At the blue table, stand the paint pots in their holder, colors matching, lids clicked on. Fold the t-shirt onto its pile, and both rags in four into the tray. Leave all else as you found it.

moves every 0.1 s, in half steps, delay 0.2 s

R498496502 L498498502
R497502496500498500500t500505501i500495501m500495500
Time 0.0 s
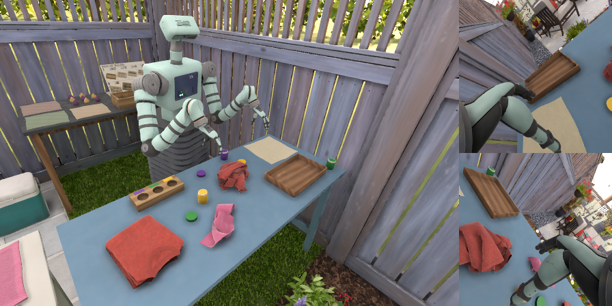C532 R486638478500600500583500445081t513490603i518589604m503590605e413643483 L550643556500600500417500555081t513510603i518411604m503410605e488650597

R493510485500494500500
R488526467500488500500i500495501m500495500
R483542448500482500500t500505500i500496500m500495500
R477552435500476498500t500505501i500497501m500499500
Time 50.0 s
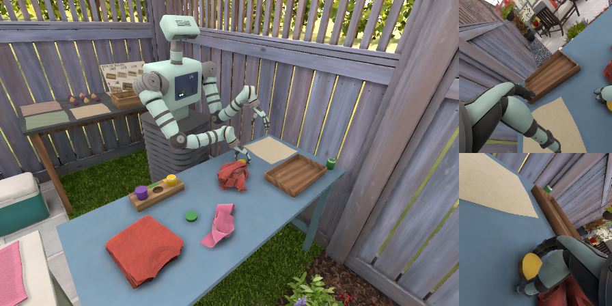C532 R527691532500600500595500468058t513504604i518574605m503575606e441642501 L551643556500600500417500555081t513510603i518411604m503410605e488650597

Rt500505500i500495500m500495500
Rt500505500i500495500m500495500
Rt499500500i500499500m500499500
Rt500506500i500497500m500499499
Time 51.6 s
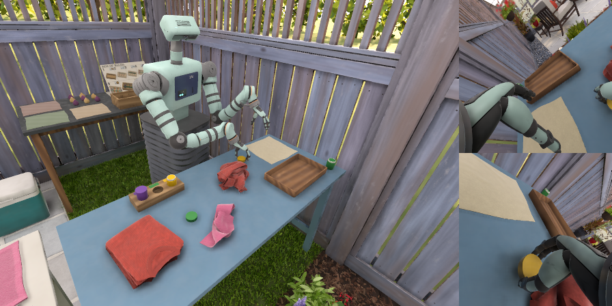C532 R527684533500600500595500468044t513511604i518566605m503568605e441642500 L551643556500600500417500555081t513510603i518411604m503410605e488650597

R481426497
R467434483500498500500e489494473
R447454464500494500500e465496449
R429476449500492500500e439504441
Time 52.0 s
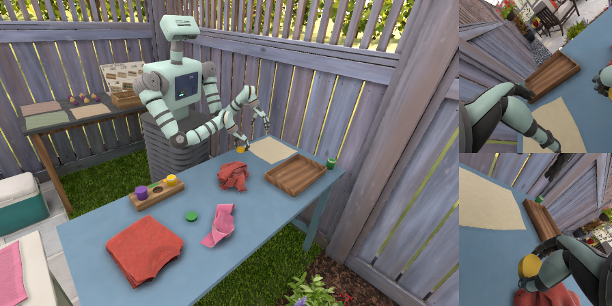C532 R524668533500600500595500468044t513511604i518566605m503568605e442641499 L551643556500600500417500555081t513510603i518411604m503410605e488650597

R419492441500494500500e423506440
R419498439500494500500e417498439
R419498439500492502500
R419498439500492502500
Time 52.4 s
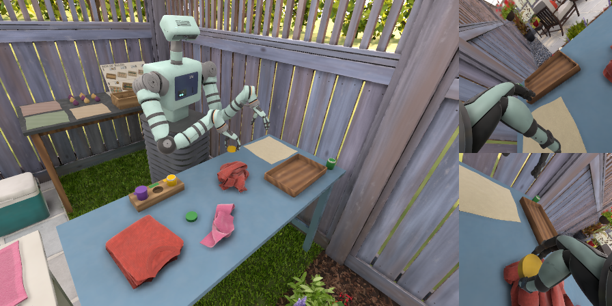C532 R509663522501600500596499473044t513511604i518566605m503568605e430641487 L551643556500600500417500555081t513510603i518411604m503410605e488650597

R419500439498494502500
R421498440498494502500
R421498440500492500500
R419498441500492500500
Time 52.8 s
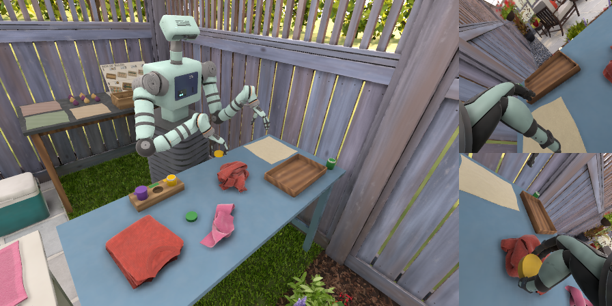C532 R491663508501600500598499478044t513511604i518566605m503568605e410638475 L551643556500600500417500555081t513510603i518411604m503410605e488650597

R419498441500494502500
R421500442500494502500
R426500446500498500500
R428500447500504500500
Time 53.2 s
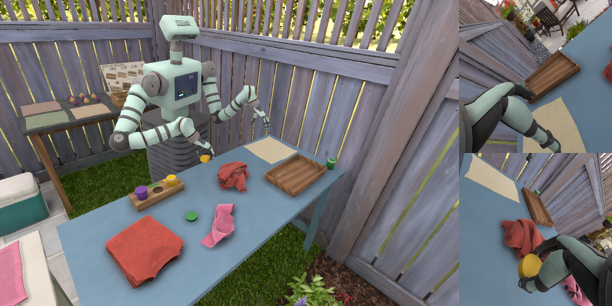C532 R474663495501600500599499484044t513511604i518566605m503568605e387627467 L550643556500600500417500555081t513510603i518411604m503410605e488650597

R429502449498506502500
R429502451498506502500
R429502451500506500500t502514498i498491499m501494499
R429502451500506500500
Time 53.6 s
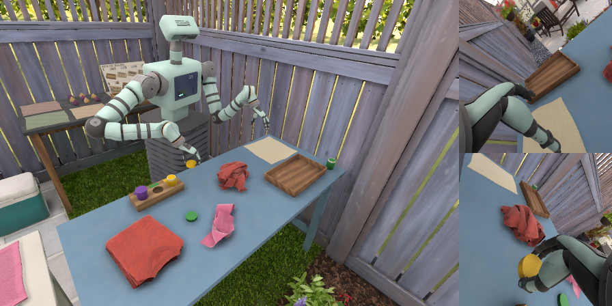C532 R458664483500600500598500482044t513511604i518566605m503568605e367610465 L550643556500600500417500555081t513510603i518411604m503410605e488650597

R431504451498506500500
R435508454498506500500
R452516470
R473522484
